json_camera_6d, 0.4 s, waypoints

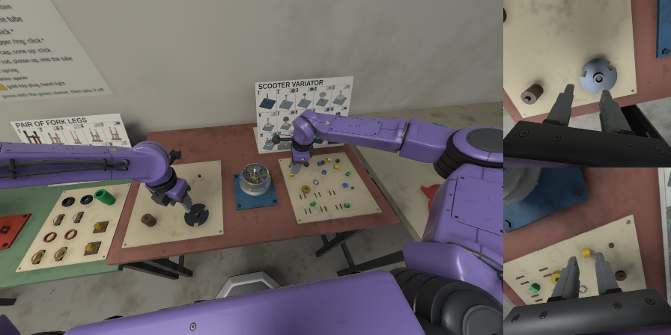R 169 -1 688, 0 61 79, 5 -79 61, 28. L -221 111 541, 1 59 80, 96 23 -18, 42. Base. Head -9 53. Camera 604, 0 -61 -79
{"right": {"position": [0.169, -0.001, 0.688], "rotation": [-0.999, -0.035, 0.030, 0.046, -0.794, 0.606], "gripper": 0.028}, "left": {"position": [-0.221, 0.111, 0.541], "rotation": [0.293, -0.770, 0.566, 0.956, 0.230, -0.182], "gripper": 0.042}, "base": [0.000, 0.000, 0.000], "head": [-0.150, 0.919]}

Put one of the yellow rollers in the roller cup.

{"right": {"position": [0.169, -0.001, 0.688], "rotation": [-0.999, -0.034, 0.030, 0.046, -0.794, 0.606], "gripper": 0.028}, "left": {"position": [-0.238, 0.120, 0.542], "rotation": [0.370, -0.747, 0.552, 0.929, 0.297, -0.221], "gripper": 0.042}, "base": [0.000, 0.000, 0.000], "head": [-0.150, 0.919]}
